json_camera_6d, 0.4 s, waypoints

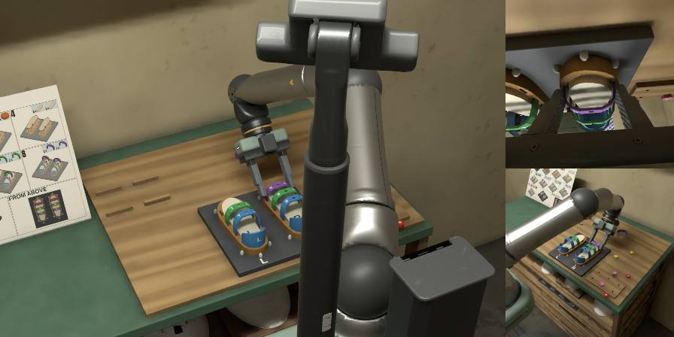R 51 42 1729, 31 95 -6, 90 -27 34, 58. Base. Camera 1141, -1 -80 -61
{"arm": {"position": [0.051, 0.042, 1.729], "rotation": [-0.304, 0.159, 0.940, 0.903, -0.268, 0.337], "gripper": 0.058}, "base": [0.000, 0.000, 0.000]}

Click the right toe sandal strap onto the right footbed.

{"arm": {"position": [0.051, 0.038, 1.726], "rotation": [-0.305, 0.153, 0.940, 0.903, -0.268, 0.337], "gripper": 0.048}, "base": [0.000, 0.000, 0.000]}
